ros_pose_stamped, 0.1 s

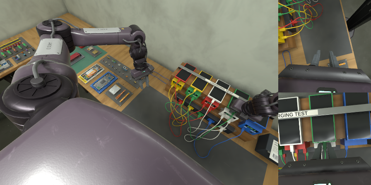R 611 -202 994, 33 0 -94, -2 -100 0, 19. L 435 268 1013, -12 -34 -93, -94 33 1, 28. Base. Camera 110 44 1585, 40 33 -85, 63 -78 0
right_pose: {position: {x: 0.6114, y: -0.2018, z: 0.9939}, orientation: {x: 0.985, y: -0.008, z: 0.170, w: 0.000}}
right_gripper: {position: 0.0190}
left_pose: {position: {x: 0.4350, y: 0.2684, z: 1.0132}, orientation: {x: 0.570, y: -0.800, z: 0.105, w: 0.151}}
left_gripper: {position: 0.0282}
base: {forward: 0.0000, left: 0.0000, turn_left: 0.000}

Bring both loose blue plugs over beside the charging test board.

right_pose: {position: {x: 0.6045, y: -0.2042, z: 1.0060}, orientation: {x: 0.985, y: -0.003, z: 0.172, w: -0.002}}
right_gripper: {position: 0.0241}
left_pose: {position: {x: 0.4346, y: 0.2688, z: 1.0133}, orientation: {x: 0.571, y: -0.800, z: 0.105, w: 0.151}}
